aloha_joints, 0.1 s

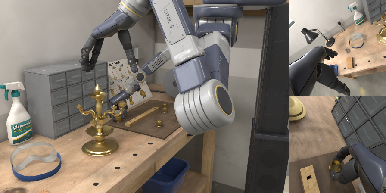R joints 49 74 -124 69 88 -15 -3, 560 -249 39, 0 0 -100, 89 47 0, 31, tips 15 22 124, 24 68 126, 7 68 125, -10 40 66, -21 39 60. L joints -92 -66 148 123 82 -115 15, 322 373 414, 0 0 -100, -100 0 0, 96, tips 15 12 123, 21 -106 124, 4 -106 125, -13 -107 122, -28 -104 102. Torso joints 759. Base. Camera 47 1016 536, 27 -92 -28, -96 -28 0
[-1.613, -1.156, 2.574, 2.153, 1.426, -2.013, 0.268, 1.00, 0.015, 0.012, 0.123, 0.021, -0.106, 0.124, 0.004, -0.106, 0.125, -0.013, -0.107, 0.122, -0.028, -0.104, 0.102, 0.853, 1.289, -2.172, 1.203, 1.537, -0.270, -0.059, 0.33, 0.015, 0.022, 0.124, 0.024, 0.068, 0.126, 0.007, 0.068, 0.125, -0.010, 0.040, 0.066, -0.021, 0.039, 0.060, 0.759, 0.000, 0.000, 0.000]

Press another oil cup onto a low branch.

[-1.613, -1.156, 2.574, 2.152, 1.425, -2.012, 0.268, 1.00, 0.015, 0.012, 0.123, 0.021, -0.106, 0.124, 0.004, -0.106, 0.125, -0.013, -0.107, 0.122, -0.028, -0.104, 0.102, 0.850, 1.288, -2.171, 1.200, 1.537, -0.271, -0.059, 0.29, 0.015, 0.022, 0.124, 0.024, 0.068, 0.125, 0.007, 0.064, 0.125, -0.010, 0.040, 0.066, -0.021, 0.039, 0.060, 0.759, 0.000, 0.000, 0.000]
